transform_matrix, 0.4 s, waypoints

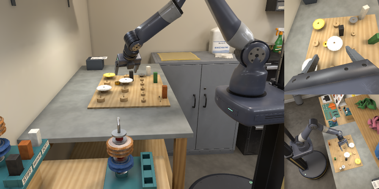R 569 -270 1001, 13 -63 -77, -98 -20 0, 92. Base. Camera 653 862 1302, -14 -92 -36, -99 15 -2
matrix: 0.155 -0.980 0.127 0.569 -0.752 -0.201 -0.628 -0.270 0.641 0.002 -0.768 1.001; gripper: 0.092
base: 0.000 0.000 0.000

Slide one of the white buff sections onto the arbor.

matrix: 0.108 -0.990 0.090 0.567 -0.757 -0.141 -0.639 -0.338 0.645 0.001 -0.764 0.981
